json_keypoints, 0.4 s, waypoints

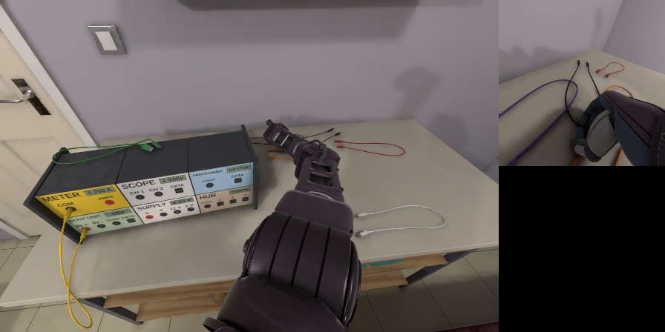R 218 -761 798, 23 -33 -92, -82 -57 0, 1, tips 15 27 90, 16 45 92, 5 36 62, -8 33 56, -18 33 50. Base. Head -65 44. Camera 84 -78 1368, 30 -64 -70, -91 -42 0
{"arm": {"points": [190.2, -721.2, 907.3, 226.7, -754.7, 797.5, 209.2, -766.8, 797.5], "thumb": [14.8, 26.7, 90.0], "index": [15.7, 45.0, 91.6], "middle": [5.2, 36.2, 62.3], "ring": [-8.3, 33.5, 55.7], "little": [-18.3, 32.7, 50.2]}, "base": [0.0, 0.0, 0.000], "head": [-1.135, 0.777]}

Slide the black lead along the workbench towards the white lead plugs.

{"arm": {"points": [190.5, -721.2, 906.7, 226.4, -755.0, 796.9, 209.9, -766.5, 796.9], "thumb": [15.0, 30.9, 89.1], "index": [15.7, 44.0, 90.6], "middle": [5.2, 36.3, 58.5], "ring": [-8.3, 33.5, 52.7], "little": [-17.3, 32.7, 48.3]}}
